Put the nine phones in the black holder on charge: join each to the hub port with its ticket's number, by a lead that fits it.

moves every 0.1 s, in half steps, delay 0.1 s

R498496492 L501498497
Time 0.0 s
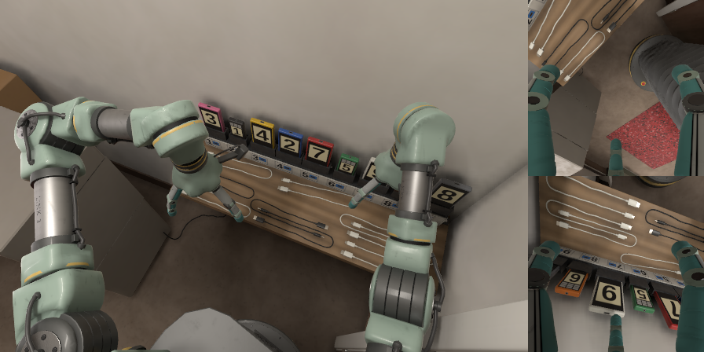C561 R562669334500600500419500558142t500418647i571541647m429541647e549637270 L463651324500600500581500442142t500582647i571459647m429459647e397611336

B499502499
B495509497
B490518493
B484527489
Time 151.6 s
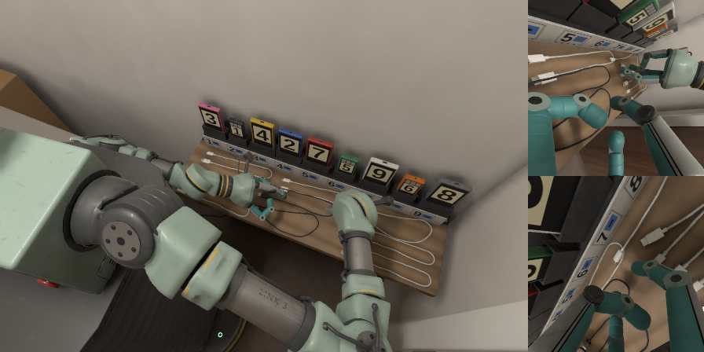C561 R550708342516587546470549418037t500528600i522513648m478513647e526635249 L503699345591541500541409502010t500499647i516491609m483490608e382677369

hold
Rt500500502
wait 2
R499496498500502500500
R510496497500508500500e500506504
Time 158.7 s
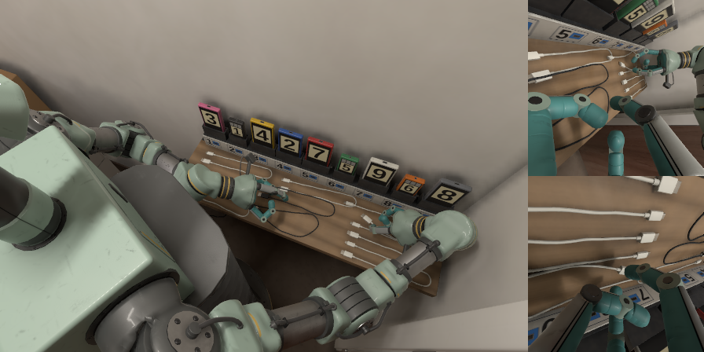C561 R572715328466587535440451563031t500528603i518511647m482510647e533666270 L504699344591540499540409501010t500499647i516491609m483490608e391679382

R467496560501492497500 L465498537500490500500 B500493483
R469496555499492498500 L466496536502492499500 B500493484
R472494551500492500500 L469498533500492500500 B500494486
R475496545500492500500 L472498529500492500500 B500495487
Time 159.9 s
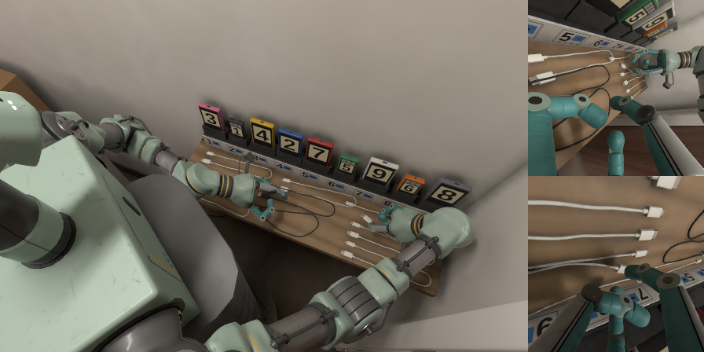C561 R572715330466587535440451563031t500528603i518511647m482510647e533663269 L503699345591540500540409501010t500499647i516491609m483490608e391676384

hold
hold
hold
L510500497501500502500
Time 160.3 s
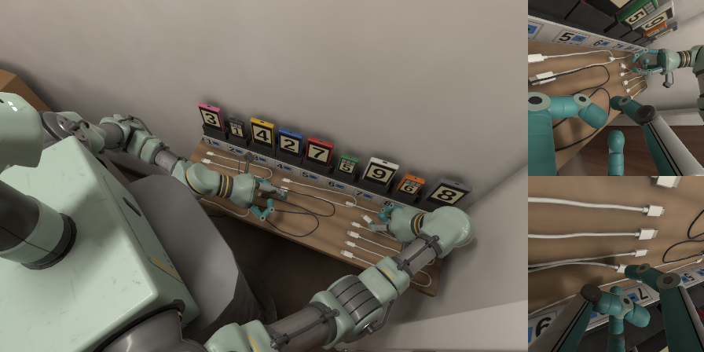C561 R572715330466587535440451563031t500528603i518511647m482510647e533662270 L503699345591540500540409501010t500499647i516491609m483490608e391676384

L524504495501498506500
L554510492499496512500
L579516489499494516500
L602522486499492521500
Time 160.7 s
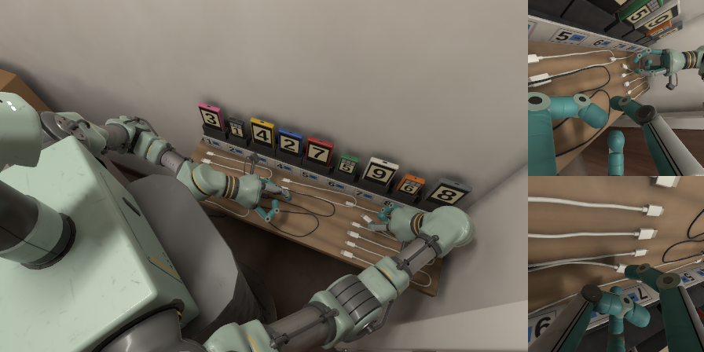C561 R572715330466587535440451563031t500528603i518511647m482510647e533662270 L509701344589545501545411502010t500499647i516491609m483490608e399677383

L615524485499490525500
L621526484500490527500
L623526483499490530500
L624526485499490530500
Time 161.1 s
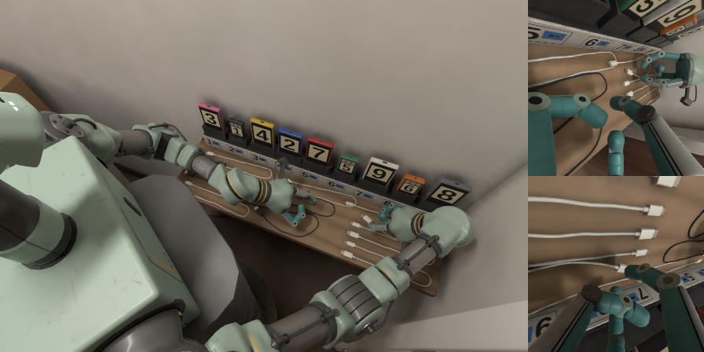C561 R572715330466587535440451563031t500528603i518511647m482510647e533662270 L529706342582557505557418505010t500499647i516491609m483490608e422679377

L624524485500490527500
L617524486499490525500
L606522484500490522500
L582516490500492518500
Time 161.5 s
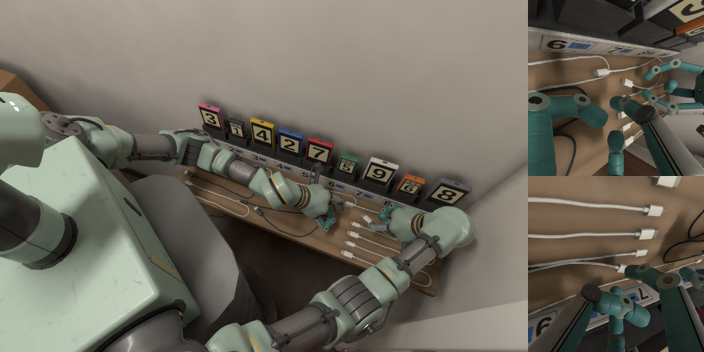C561 R572715330466587535440451563031t500528603i518511647m482510647e533662269 L548711340572569509568427509010t500499647i516491609m483490608e444675369

L558510492500494513500
L531504496
hold
hold
